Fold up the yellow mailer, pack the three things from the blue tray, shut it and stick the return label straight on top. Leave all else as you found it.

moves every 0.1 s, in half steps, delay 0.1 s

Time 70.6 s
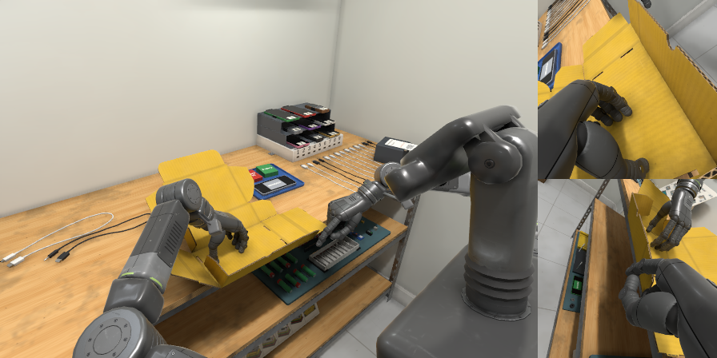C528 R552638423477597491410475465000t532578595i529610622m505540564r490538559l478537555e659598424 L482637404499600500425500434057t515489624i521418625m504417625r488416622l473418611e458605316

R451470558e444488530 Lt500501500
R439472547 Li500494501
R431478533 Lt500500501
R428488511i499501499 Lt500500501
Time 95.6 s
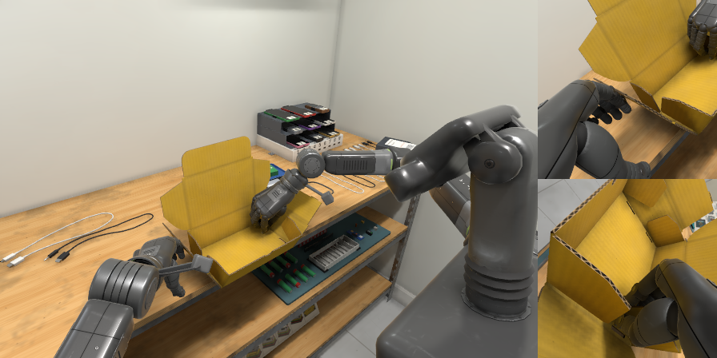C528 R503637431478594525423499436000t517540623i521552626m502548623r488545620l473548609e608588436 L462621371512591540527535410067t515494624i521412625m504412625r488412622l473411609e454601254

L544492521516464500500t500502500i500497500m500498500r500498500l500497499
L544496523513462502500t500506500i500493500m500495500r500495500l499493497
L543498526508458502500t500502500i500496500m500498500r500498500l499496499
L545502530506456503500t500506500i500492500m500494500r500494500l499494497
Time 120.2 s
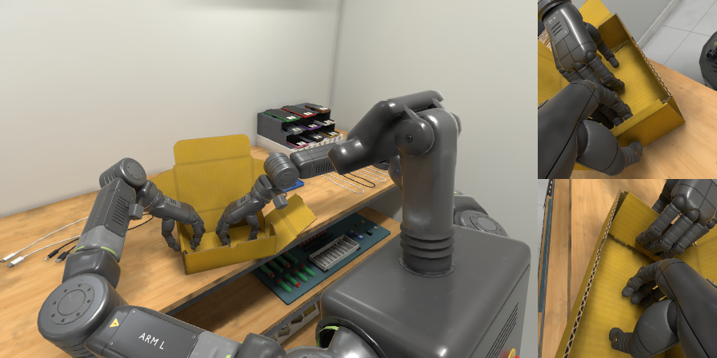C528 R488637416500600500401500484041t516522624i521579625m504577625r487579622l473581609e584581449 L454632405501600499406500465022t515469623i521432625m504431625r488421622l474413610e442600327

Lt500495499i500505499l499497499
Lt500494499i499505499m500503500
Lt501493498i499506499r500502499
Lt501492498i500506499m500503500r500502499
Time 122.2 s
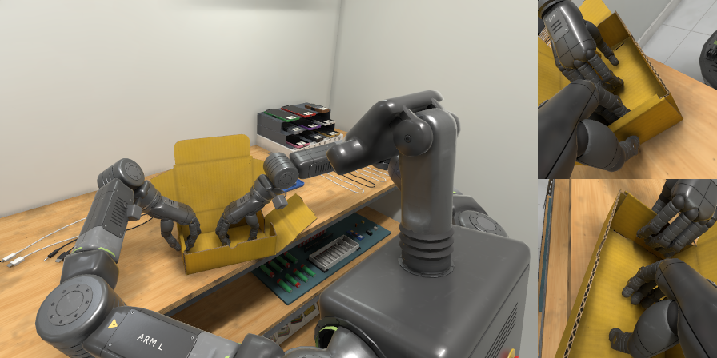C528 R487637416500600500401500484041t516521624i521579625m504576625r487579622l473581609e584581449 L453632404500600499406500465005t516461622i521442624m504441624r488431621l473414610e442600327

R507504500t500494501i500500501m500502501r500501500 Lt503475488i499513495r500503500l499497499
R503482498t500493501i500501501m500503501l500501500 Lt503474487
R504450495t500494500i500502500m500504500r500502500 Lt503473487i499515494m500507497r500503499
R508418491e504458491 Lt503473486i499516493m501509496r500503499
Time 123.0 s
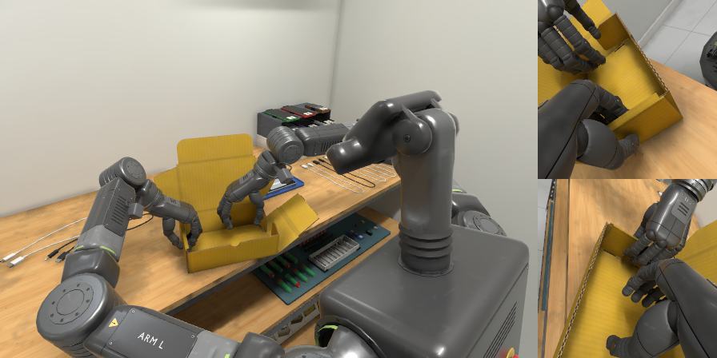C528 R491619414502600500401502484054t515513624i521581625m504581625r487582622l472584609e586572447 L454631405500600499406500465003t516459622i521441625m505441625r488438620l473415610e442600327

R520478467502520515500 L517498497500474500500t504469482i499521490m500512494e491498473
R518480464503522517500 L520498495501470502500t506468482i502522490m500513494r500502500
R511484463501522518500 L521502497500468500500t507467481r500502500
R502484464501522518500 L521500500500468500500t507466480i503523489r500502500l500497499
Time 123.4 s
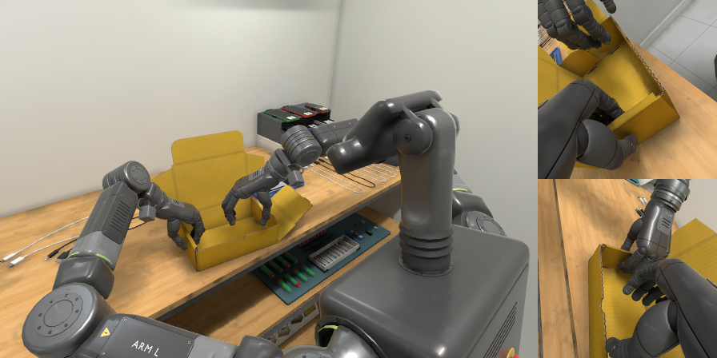C528 R494614408492600503400492498057t515511624i521583625m504583625r487583622l473586609e591567446 L457632404500600499413500450003t514459622i517441625m504441624r488440620l473415610e440600322

R491488464501520518500 L521500500500470500500t507465479r500503499
R484494465502520515500 L520498498501476502500
R478498469502522515500
R472504472503522517500 L506498499500494500500i496521490m501513494
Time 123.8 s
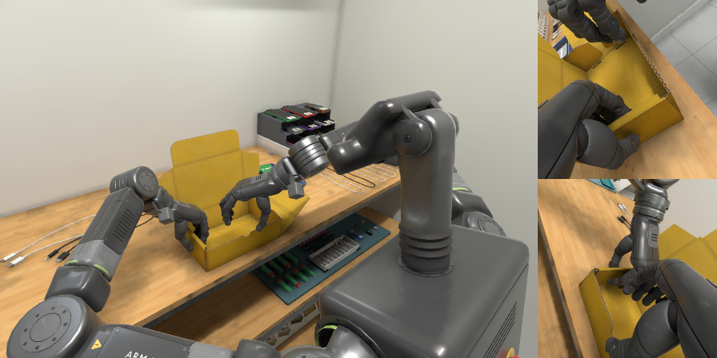C528 R491612402482598505402481511058t515511624i521583625m504583625r487583622l473586609e589564444 L460632404500600499424500435003t516460622i524442625m504441624r488440620l473414610e439601317

R469508474501522518500
R468512477501522518500
R469516479501522518500
R467518480503522517500
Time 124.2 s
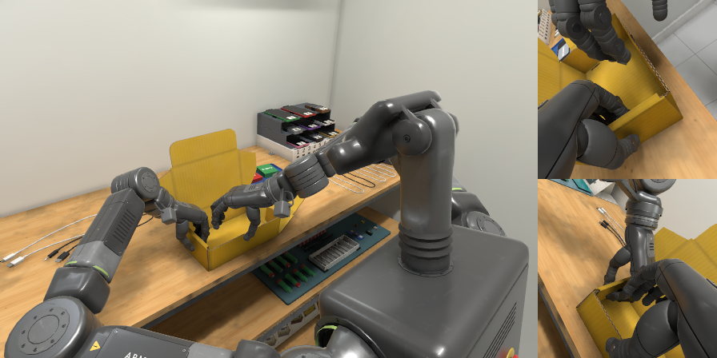C528 R484614397472595510408470525058t515511624i521583625m504583625r487583622l473586609e580563441 L461632404500600499425500434003t516459622i522442625m504441624r488440620l473414610e439601316

R467520480503520517500e437510479
R471518482503520517500
R481512488
R494506494500506504500 L503500501
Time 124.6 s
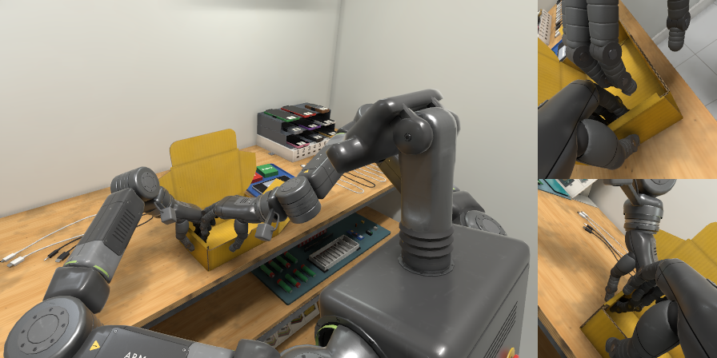C528 R478618394463592516416460536058t515511624i521583625m504583625r487583622l473586609e568565437 L461631404500600499425500434003t516459622i522442625m504441624r488440620l473414610e439600316

hold
hold
hold
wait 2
L503496498
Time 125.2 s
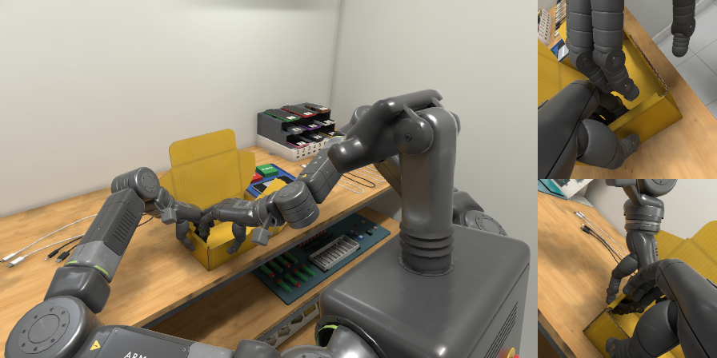C528 R477618394463591516417459537058t515511624i521583625m504583625r487583622l473586609e565566437 L461632405500600499425500434003t516459622i522442625m504441624r488441620l473414610e439600317

L505496497
Lt503465479i498523489m501514493
hold
L502498499
hold
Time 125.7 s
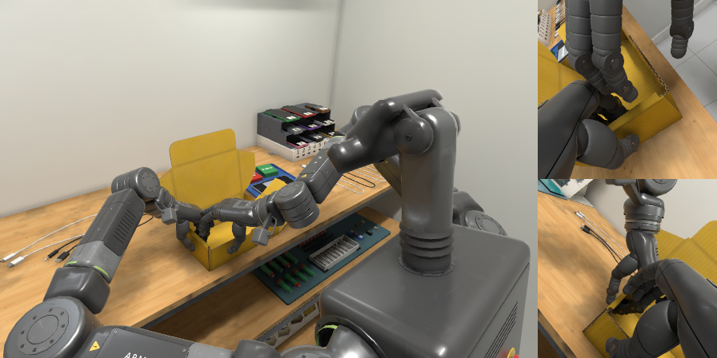C528 R477618394463591516416459537058t515511624i521583625m504583625r487583622l473586609e566566437 L461632404500600499425500434003t516459622i520442625m506442624r488441620l473413610e439600316

R505506501
R510522506501496502500
R513534506
R510536506500496500500
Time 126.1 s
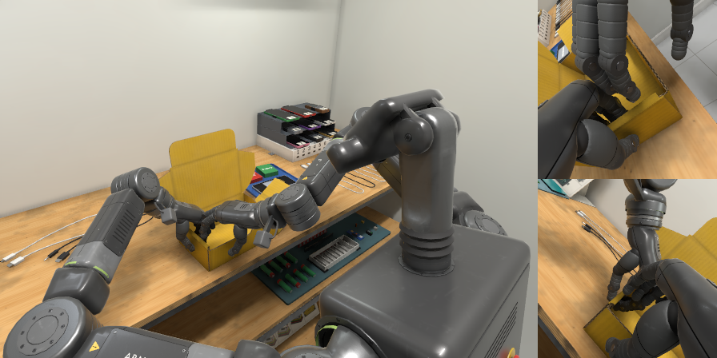C528 R478621394462591516416459536058t515511624i521583625m504583625r487583622l473586609e566567437 L461632404500600499425500434003t516459622i520442625m506442624r488441620l473413610e439600316

R505528501
R502522499
R502524499e495510503
R501528502i500497501e494510501
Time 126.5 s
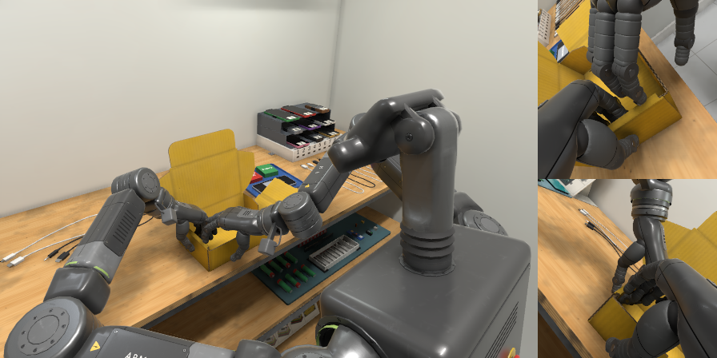C528 R479624395460590516416457535059t515511624i520586625m504583625r487583622l473586609e566571439 L461632404500600499425500434003t515459622i520442625m506442624r488441620l473413610e439601316

R501528502i501496501
Ri501494501
Ri501491501 Lt502479491i500513495m499508496r500501500l500499500
Ri500489501 Lt500498500i500501500m500501500r500501500l500499500
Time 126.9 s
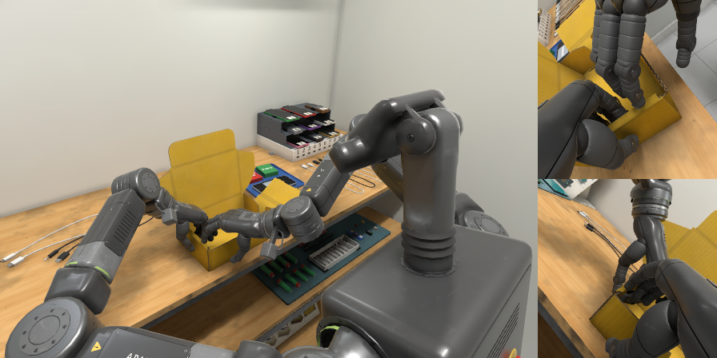C528 R479625395459589517417455534061t515510624i521590625m504583625r487583622l473586609e566572439 L461632404500600499425500434003t515459622i520442625m506442624r488441620l473413610e439601316

Ri500487501 Lt500501500i500499500m500499500r500499500
Ri500486501
Ri500485501 Ll500501500
Ri500483500 Ll500502501
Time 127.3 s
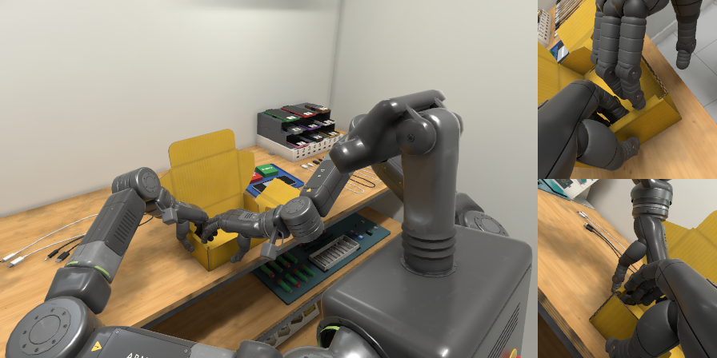C528 R479625395458589517418455534061t515510624i521590625m504583625r487583622l473586609e566572439 L461632404500600499425500434008t514463623i520440625m506440625r488440620l473413610e439601317

Ri500482500 Ll500501500
Ri500482500 Ll499500500
Ri500481500 Lt501497499r500501500l500502500
Ri500480499 Lm501501499r500502500l500505500
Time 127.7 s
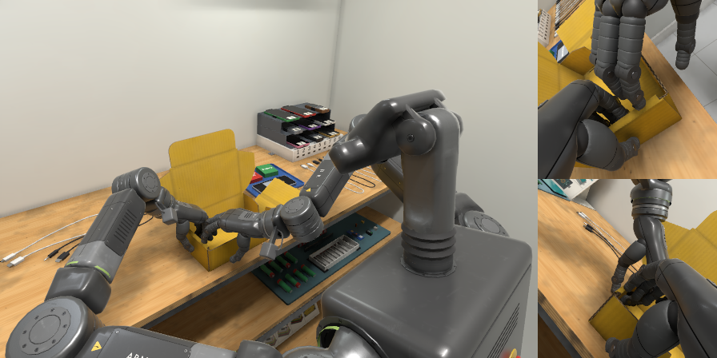C528 R479625395458589517418455534060t515510624i521589625m504583625r487583622l473586609e566572439 L461632404500600499425500434008t515463623i520440625m506440625r488440620l473415610e439601317

R500506500i500479499 Lt501496498l500504500
R502486499i500479499 Lt500499498i500499499m501498499r500499500l500502500
R504464495i500479498 Lt500507500i500493500m500493500r500493500l500496499
R510448490i500482498e514460492 L503496498t500511501i501491500m500491501r500491501
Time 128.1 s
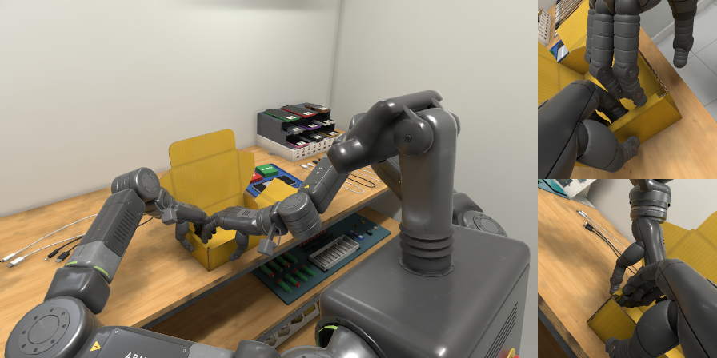C528 R478624395460590516417457535056t515510624i521579626m504583625r487583622l473586609e566571439 L461632404500600499425500434009t515462622i520439625m507438624r488440621l473420610e439601316

R510454490i500497499e513464490 Lt500512502i501492500m499492501r499491501l500498499
R508472493i500512501 L504500495t500506502i501495500r499496501l500501500
Ri500515501 Lt500501501i501497500m497497500r500501500l500500499
Ri500512501 Lt501493499i500503500m498502500r500504500l500505500
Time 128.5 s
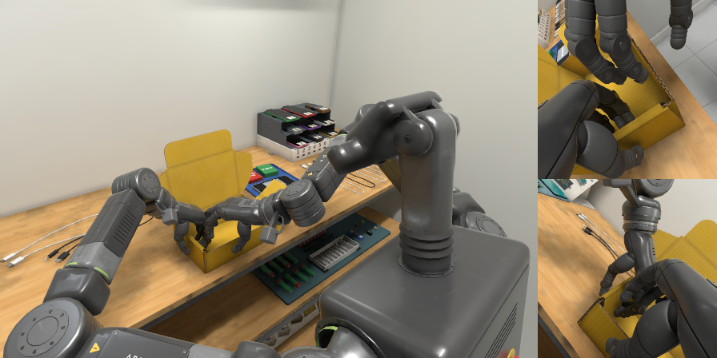C528 R480617393462591516416459535053t515510624i521575625m504583625r487583622l473586609e568565438 L461632404500600499425500434030t515474624i521429625m506429625r487430622l473417610e438601316

Li500505500r500504500l500510500
Lt501492498m500503500r500501500l500515500
Lt500492498i500504499m500503499r500502499
Lt500491498i500505499r500502499
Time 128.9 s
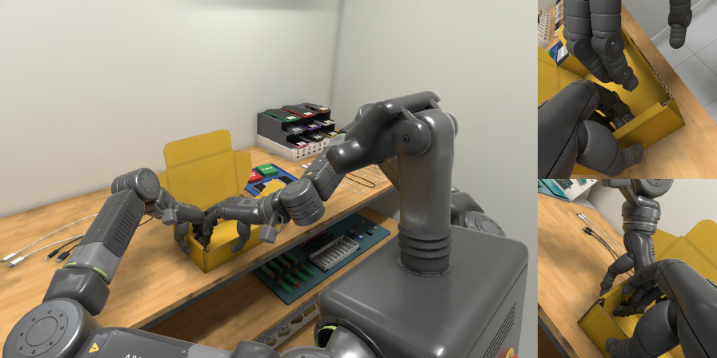C528 R480617394462591516416459535058t515510624i521583625m504583625r487583622l473586609e568565438 L461632404500600499425500434025t515471624i521431625m504431625r487433622l472430609e438601316

Lm500503499
Lt501491498i500506499
Lt501489497m500503499l500501500
L502498499t501488497i500507499m500504500
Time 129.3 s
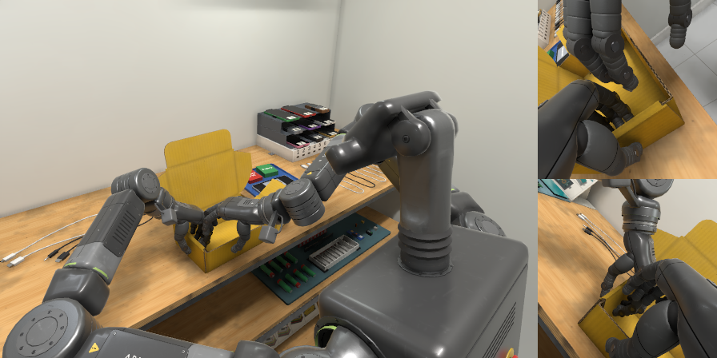C528 R480617394462591516416459535058t515510624i521583625m504583625r487583622l473586609e568565438 L461632404500600499425500434023t515470624i521432625m504432625r487433621l473433609e438601316

L501498497t501487496i499508498m500504499r500502500l500501500
L498498497500498500500t501486496i499509498m500505499l500501500
L498500497500496500500t501485495i499510497r501503499l500502500
R500502500 Lt501484495i500511497m501505498r501503499
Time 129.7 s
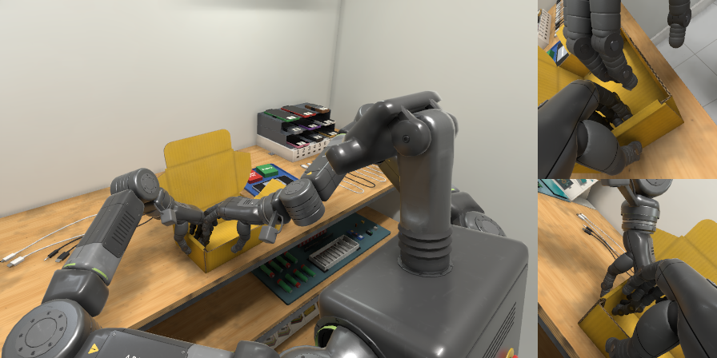C528 R480617394462591516416459535058t515510624i521583625m504583625r487583622l473586609e568565438 L461632404500600499425500434021t515468623i521432625m504432625r487434621l472434609e438601316

R497506499 L500500496500496500500t501483494m501506498
R493510500 Lt501482494i500511497
R492512498 Lt501481494i500512497
R492512498
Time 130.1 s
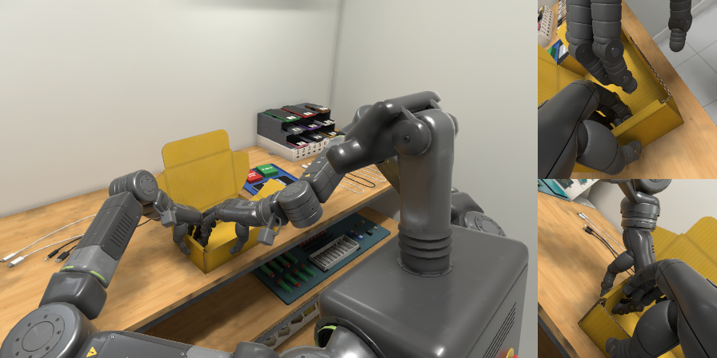C528 R478619394462591516416459535058t515510624i521583625m504583625r487583622l473586609e567566437 L460632403501600499426500432019t515467623i521433625m504433625r488434621l472436609e438601314

R495512499 Lt502479492i499513496m500507498r500503499
R497508499
R499504498 Lt502477491i499515495m500508497l500501500
hold
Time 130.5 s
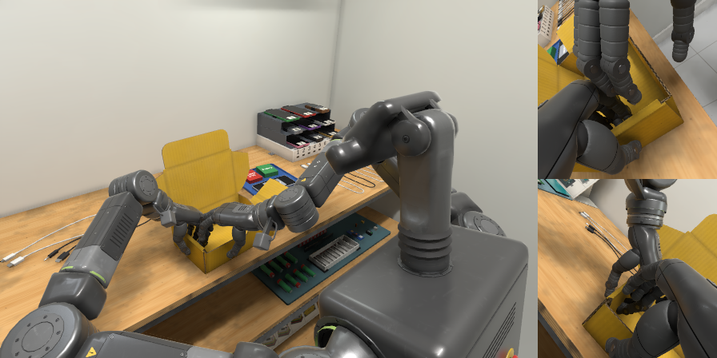C528 R477621393462591516416459535058t515510624i521583625m504583625r487583622l473586609e565568437 L460632403501600499426500432018t515467623i521434625m504433625r488435621l472436609e438601314

Lt502476490i500516495r500503499
R503498501 Lt502475490m500508498
Lt502474489i499517494m500509497
Lt503473488r500504499
hold
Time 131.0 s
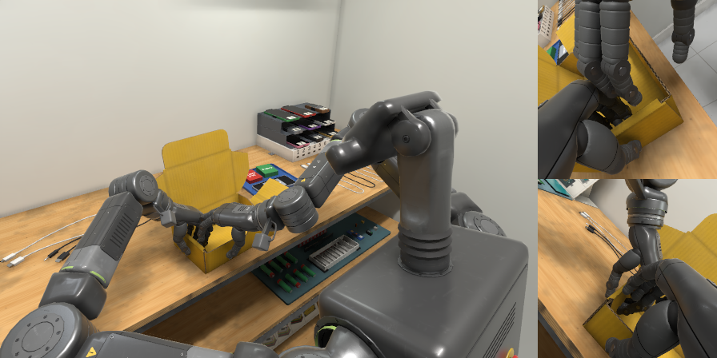C528 R477621393462591516416459535058t515510624i521583625m504583625r487583622l473586609e565568437 L460632403501600499426500432017t515466623i521434625m504434625r488435621l472437609e438601314

L501496497t503471488i500519494m501510497
L499494498t503471487
L499494498t503470486i499520493m501510496
Lt503469485r501504499
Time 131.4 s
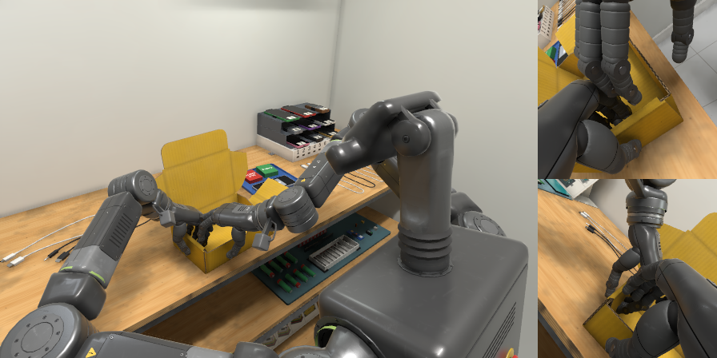C528 R477621393462591516416459535058t515510624i521583625m504583625r487583622l473586609e565568437 L460632403501600499426500432017t516466623i522434625m504434625r487436621l472437609e438601314

hold
Lt503467484i500522492m500511496
hold
Lt503466483i499523491m500512495r500504499
Lt503465482
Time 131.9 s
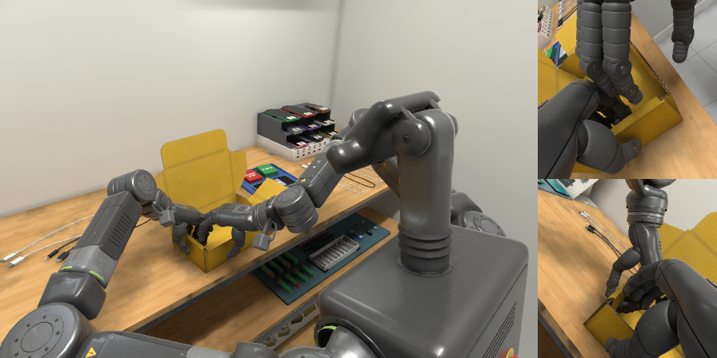C528 R477621393462591516416459535058t515510624i521583625m504583625r487583622l473586609e565568437 L460632403501600499426500432016t516466623i522434625m504434625r488436621l472437609e438601314

hold
Lt504464480i500524490r500505499
hold
hold
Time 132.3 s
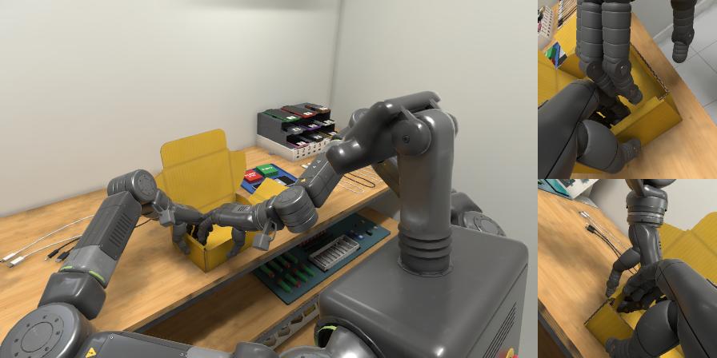C528 R477621393462591516416459535058t515510624i521583625m504583625r487583622l473586609e565568437 L460632403501600499426500432016t515465623i520434625m504434625r488436621l472437609e438601314

L503498498498500504500
L504498500494498506500
L505498501493496508500
L504500502493496508500
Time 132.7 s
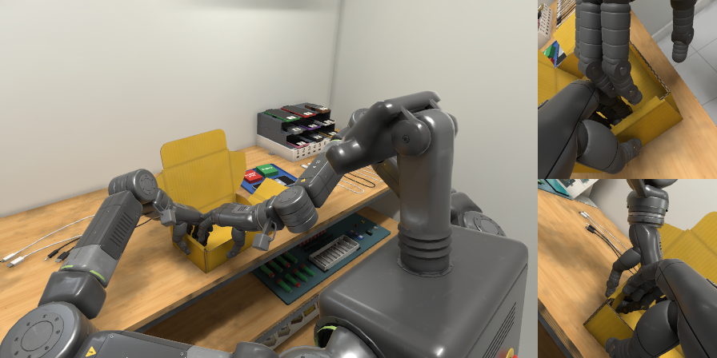C528 R477621393462591516416459535058t515510624i521583625m504583625r487583622l473586609e565568437 L460632403500600499427499432015t516465623i523434625m504435625r487436621l472437609e438601315

L503500501493496508500
L503500501491496508500t503463480i497524490m501512495r501505499
L503500501491494508500e504482514
L503502501491494508500
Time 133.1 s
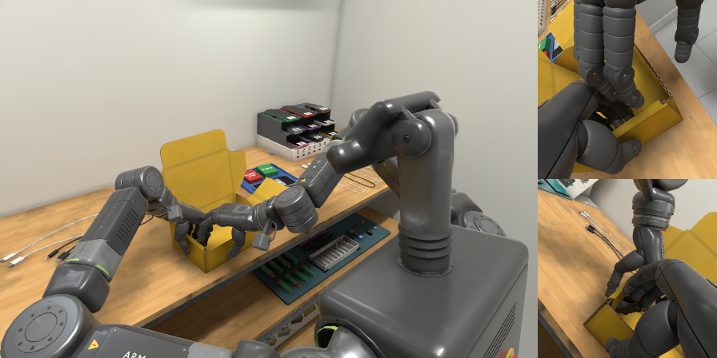C528 R477621393462591516416459535058t515510624i521583625m504583625r487583622l473586609e565568437 L460632403494600494429492430016t516466623i522435625m504435625r488437621l472437609e438599316

L503500501493496508500
hold
Lt504461478i500522491
hold
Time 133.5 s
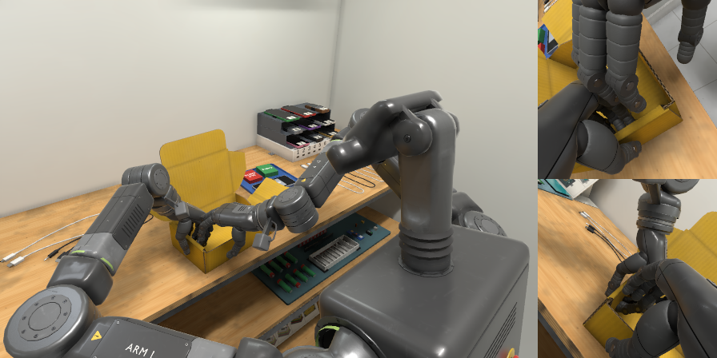C528 R477621393462591516416459535058t515510624i521583625m504583625r487583622l473586609e565568437 L460632403491599490431486429016t515467624i520437624m504435624r488437621l472437609e439597318

hold
hold
hold
L501500497502500496500t504463481i497520492m500511496
L501498497505500493500
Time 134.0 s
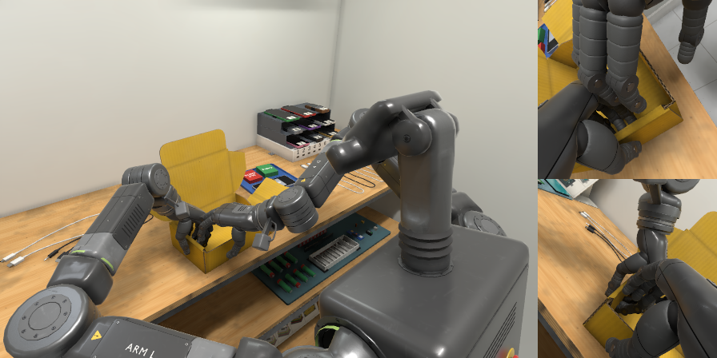C528 R477621393462591516416459535058t515510624i521583625m504583625r487583622l473586609e565568437 L460632403491599490431486429016t515467624i523437624m505435624r488437621l472437609e439597318

L500498496507500492500t504461479i497521491
L500498496505500493500
L501498497504500495500t505461479r500505498
hold
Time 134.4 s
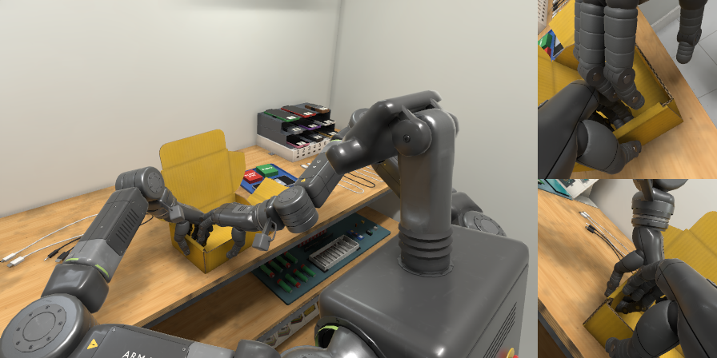C528 R477621393462591516416459535058t515510624i521583625m504583625r487583622l473586609e565568437 L460632403495600494430492429016t515466624i521436624m505435624r488437621l472437609e438599315

hold
hold
hold
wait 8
R501502502500492500500
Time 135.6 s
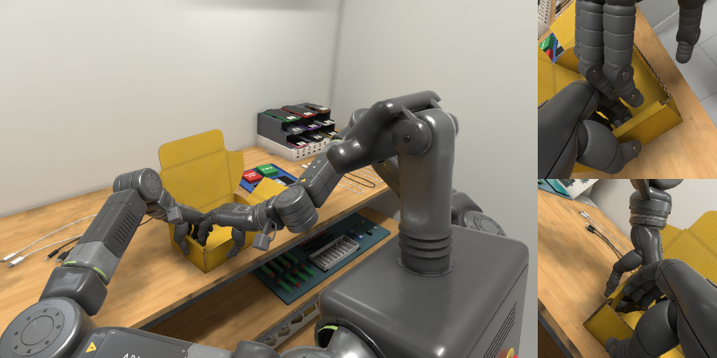C528 R477621393462591516416459535058t515510624i521583625m504583625r487583622l473586609e565568437 L460632403497600495430494428015t515466623i520436624m505435624r488437621l472437609e438599315

R499506503500484500500
R502512503500486500500
R503514501 Lt503470486i500517494m500509497r500503499
R502514499 L503498501502498499500t501489496i500506498m500503499r500501500
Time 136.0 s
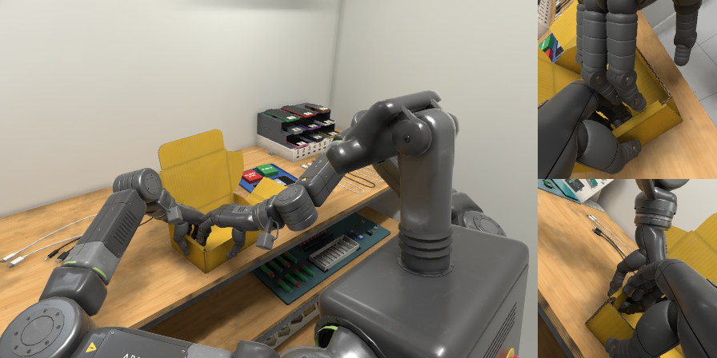C528 R477622394462591513414459530058t515510624i521583625m504583625r487583622l473586609e567570439 L460632403497600496430495428015t515466623i520436624m505435624r488437621l472437609e438599315

R502514499 L504496502503496498500t500501500i500499500m500499500r500499500l500499500
R502516499 L505498501502496499500t500501500m500499500r500499500l500498500
R503518501i500499500 Li500499500m500499500r500499500
R501518502499500498500
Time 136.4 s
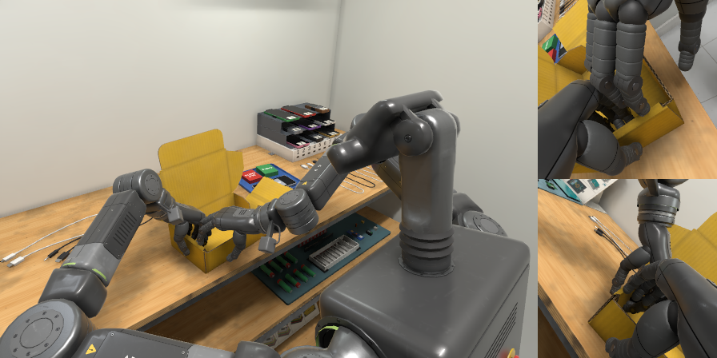C528 R477624393460591513414458528059t515510624i521585625m504583625r487583622l473586609e567572440 L460632403498600497432496427021t515470624i521434625m504434625r488436621l472436609e438599314

L500498500
Ri500496501 L500498500
Lt501496499i499501500
Ri500495501
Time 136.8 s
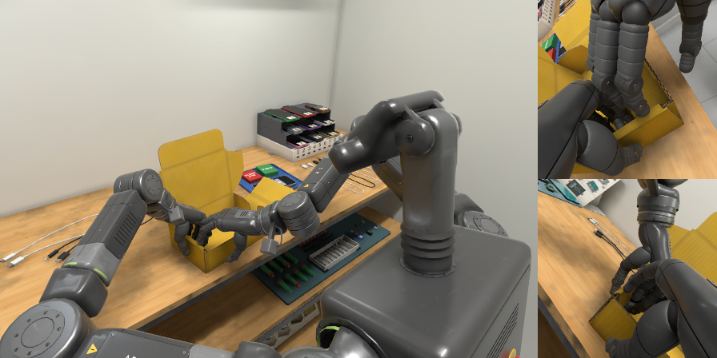C528 R477624393458590513414456528059t515510624i521586625m504583625r487583622l473586609e567573440 L460632403498600496432496427022t514471624i521433625m504433625r488435621l472435609e438599314

Ri500494501 Li501500500r500502500
Lt501492499i501502500m500501500
R501516502i500494500 Lt502487497i500505499m500503500r500501500
R501520502i500494500e496496498 Lt502486496i500506499m500503499r500501500
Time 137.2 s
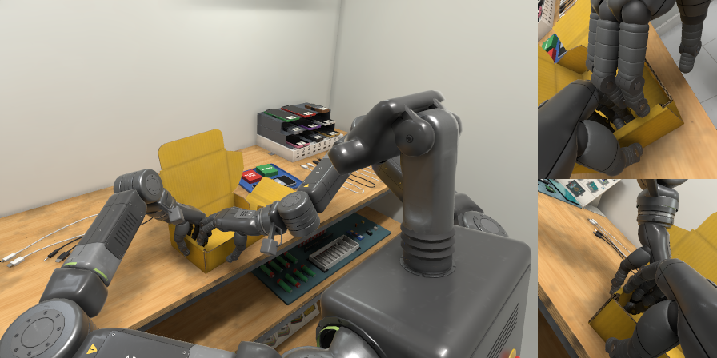C528 R477624393458590513415456528059t515510624i521585626m504583625r487583622l473586609e567573440 L460632403498600496432496427022t515470624i521434625m504433625r488436621l472435609e438599314

R502524503i500493500e494502497 L501498502502500499500t501494498i500502499m500501499
R502526503 L501500506503498498500t500502500i500498500m500499500r500499500
R502528503 L501502509502498496500r500499500
Ri500491500 L500502512502498496500t500501500i500498500m500498500l500499500
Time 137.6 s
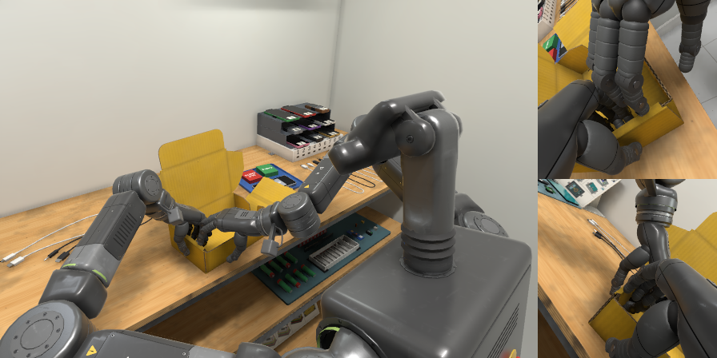C528 R477625393457589513415455528059t515510624i521586625m504583625r487583622l473586609e567573440 L460632403498600497432496427019t515469624i521435625m504435624r487436621l472435609e438600314

L501502509502500496500t499500500i500498500m500498500r500498500l500498500
Ri500490500 Lt499500499i500497500m500497500r500498500l500497500
Ri500489500 Lt499499499m500497500r500497500l500497500
hold
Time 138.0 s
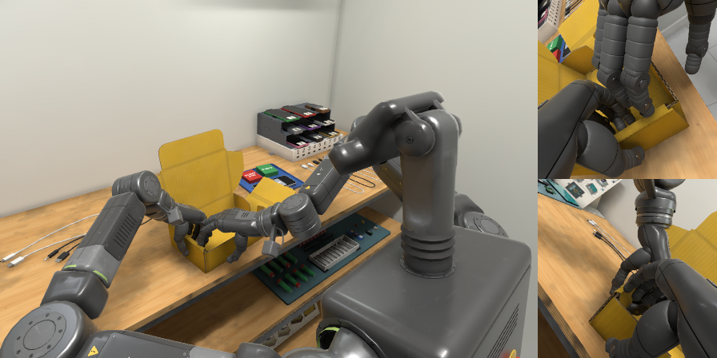C528 R477625394457589513415455527059t515510624i521586625m504583625r487583622l473586609e567573441 L460632404500600499432499426028t515475625i521432625m504432625r487434621l472433609e438601315

Ri499488500 Lt499497499i500501500r500499500
Ri499487500
Lt499496499m500501500
Ri499486500 Lt499496500
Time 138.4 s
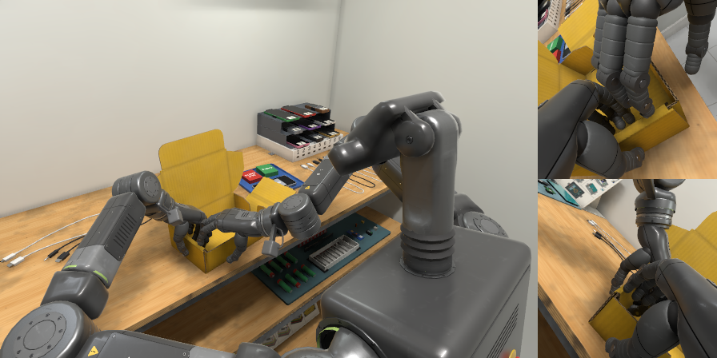C528 R477625394457589513415455527059t515510624i521586625m504583625r487583622l473586609e567573441 L460633404500600499432499426031t515476624i521431625m504430625r487432622l472431609e438601315

Lt499500500i500498500m500502500l500498500
Ri499486500 Lt501491499i500503500m500501500r500503500l500501500
R502524503i499485500 L498498501t502479494i500510498m500504499
Lt503469489i499515496m500507498
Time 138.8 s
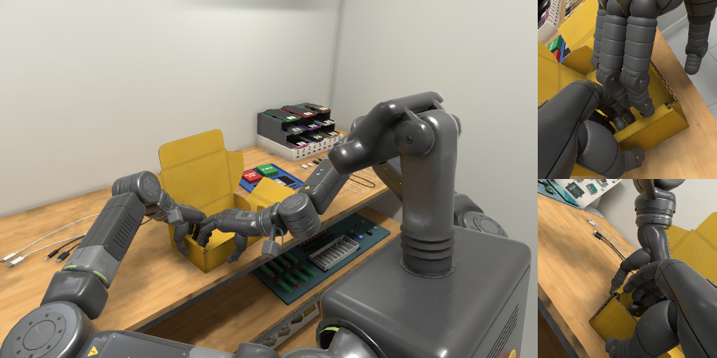C528 R477625394457589513415455527059t515510624i521586625m504583625r487583622l473586609e567573441 L460633404500600499432499426030t515476624i521431625m504431625r487432622l472430609e438601315

Ri500485500 Lt502473491i499511497m500505499
L504496502t502482494i500508498m500504499r500503500l501503500
Ri501484500 Lt502491498i500504499m500502500r500503499l501504500
L503494501t502493498i500503500m500501500r500503499
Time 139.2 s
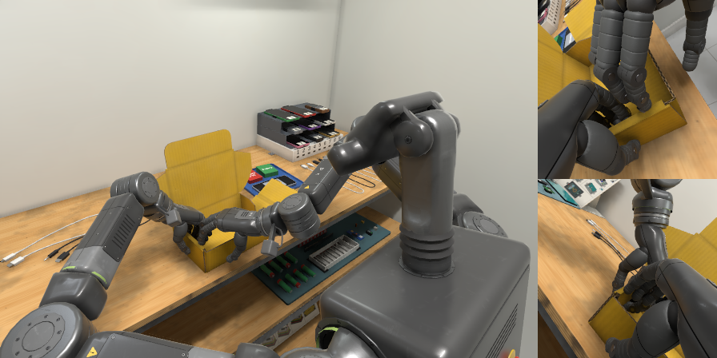C528 R477625394457589513415455528059t515510624i520585625m504583625r487583622l473586609e567573441 L459633404500600499432499426014t515466622i520438624m504435624r487434622l472432609e438601314

Lt501496499i500501500m500499500l500501500
Ri501484499 L502496499t501498499i500499500m500499500r500501500
Ri501483499 Lt501499500
L499498498t502492498i500503499m500501500
